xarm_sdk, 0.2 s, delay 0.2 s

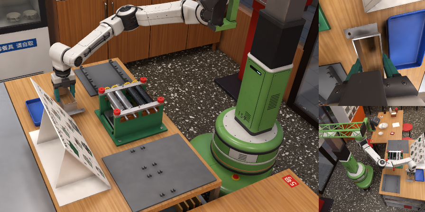R 932 -175 869, 1 0 -100, 100 2 1, 60. Base. Camera 1276 1261 1953, -40 -68 -61, -89 46 6
arm.set_servo_cartesian([932.2, -174.8, 868.8, 179.7, 0.1, 91.1])
arm.set_gripper_position(539)
base.move(0.0, 0.0, 0.0)

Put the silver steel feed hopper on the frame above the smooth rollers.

arm.set_servo_cartesian([925.7, -172.5, 968.0, 179.6, 0.0, 91.1])
arm.set_gripper_position(450)
base.move(0.1, -0.1, 0.0)
